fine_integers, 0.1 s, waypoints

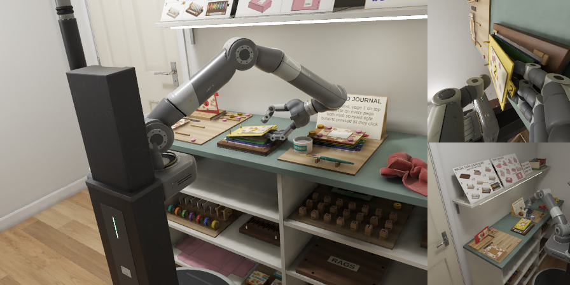R 528 -166 908, -18 88 -44, 4 -44 -90, 28, tips 0 -27 176, 30 31 179, 0 25 178, -30 30 179. Base. Camera -722 -909 1435, 71 60 -37, 61 -79 -11
52772,-16560,90776,-20240,-1522,1612,2839,0,-2685,17615,3034,3111,17910,0,2484,17820,-3034,2973,17916,0,0,0

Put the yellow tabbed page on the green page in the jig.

52764,-16422,90806,-20878,-1411,1802,2895,0,-2701,17610,3034,3586,18046,0,2418,17818,-3034,2773,17916,-1,0,-12
